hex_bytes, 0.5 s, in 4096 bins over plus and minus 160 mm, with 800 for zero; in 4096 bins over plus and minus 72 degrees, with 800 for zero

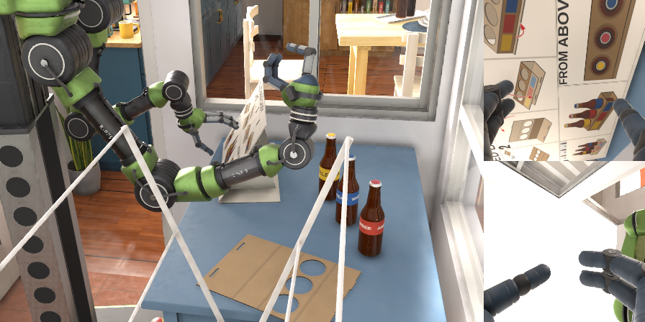R 78 366 1239, -34 -70 62, -68 64 35, 28, tips 0 -23 129, 12 22 130, -12 22 130. L -88 772 1637, 77 62 14, -64 77 9, 114, tips 0 66 146, 12 -65 146, -12 -65 146. Camera 1730, -1 46 89, 100 3 0

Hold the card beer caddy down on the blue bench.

BF158C23BB52A5B8C0C38800800800800800800800800800CA37A17528018936F2175800800800800800800800800800
